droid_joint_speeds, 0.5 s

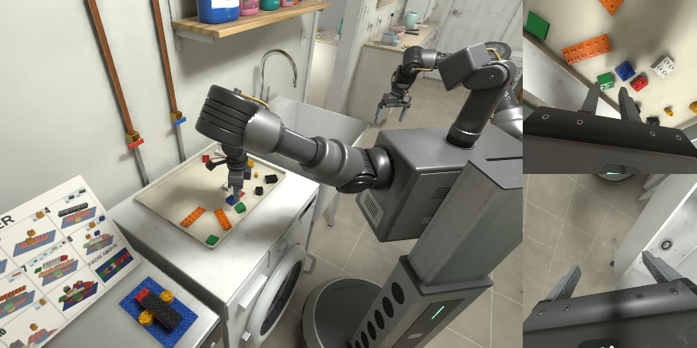R joints 120 16 -117 86 -75 30 156, 576 -173 142, 0 0 -100, 0 100 0, 110. L joints 19 124 -39 134 -57 13 20, 234 554 74, 0 1 -100, 98 -18 -1, 33. Torso joints 647. Base. Camera -461 598 733, 76 -14 -63, -15 -99 3

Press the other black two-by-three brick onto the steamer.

[0.00, 0.00, 0.00, 0.00, 0.00, 0.00, 0.00, 0.00, -1.25, 0.02, 1.40, 0.06, 0.07, -0.07, 1.17, 0.70, 0.001, 0.000, 0.000, 0.000]
